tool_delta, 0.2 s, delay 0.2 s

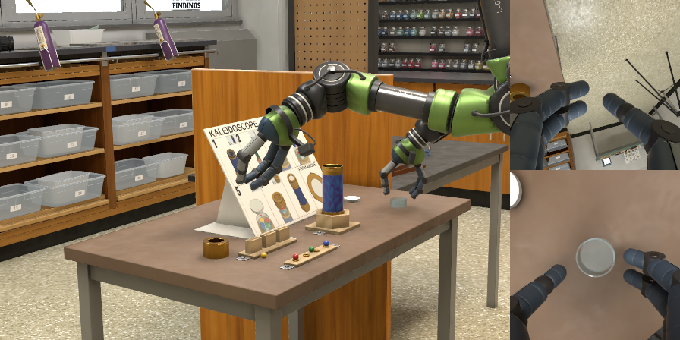R 395 492 2213, -14 97 22, 99 12 9, 58, tips 0 -38 146, 12 37 146, -12 37 146. L -19 303 1502, -54 84 9, -60 -31 -74, 14, tips 0 17 145, 12 -14 147, -12 -15 147. Base. Camera 540, 0 19 98, 100 2 0

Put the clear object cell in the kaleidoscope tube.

R505499524487473500493t500504500i500497500m500497500 L499499500500500500499t500499499i500500500m500500500 B500500500
